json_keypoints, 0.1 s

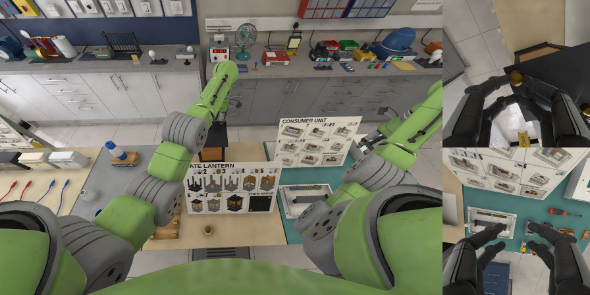R 403 -607 314, 0 0 -100, 19 -98 0, 39, tips 18 -27 147, 18 28 146, -18 28 146, -18 -28 146. L 650 -18 248, 4 10 -99, -95 32 0, 16, tips 18 16 146, 18 -16 146, -18 -5 143, -18 6 143. Base. Head -2 56. Camera 106 -6 801, 55 -2 -83, -4 -100 0
{"right": {"points": [402.5, -607.3, 434.4, 397.5, -577.7, 314.6, 408.6, -635.7, 314.3], "thumb": [18.4, -27.5, 146.8], "index": [18.4, 27.5, 146.1], "middle": [-18.4, 27.5, 146.3], "ring": [-18.4, -27.9, 146.2]}, "left": {"points": [645.8, -30.6, 367.1, 633.1, -12.3, 247.8, 667.3, -23.9, 247.9], "thumb": [18.2, 16.0, 146.0], "index": [18.4, -16.2, 146.0], "middle": [-18.4, -5.0, 142.6], "ring": [-18.4, 5.7, 142.5]}, "base": [0.0, 0.0, 0.000], "head": [-0.042, 0.980]}

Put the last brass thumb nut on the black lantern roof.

{"right": {"points": [402.8, -607.8, 434.2, 397.6, -578.0, 314.3, 408.7, -636.3, 314.0], "middle": [-18.4, 27.2, 146.4], "ring": [-18.4, -27.2, 146.4]}, "left": {"points": [645.8, -30.9, 362.3, 640.2, -15.1, 243.0, 660.1, -21.8, 243.0], "thumb": [18.2, -1.0, 138.2], "index": [18.4, 9.4, 134.0], "middle": [-18.4, 9.5, 134.7], "ring": [-18.4, -8.0, 135.4]}, "base": [-0.1, 0.0, 0.000]}
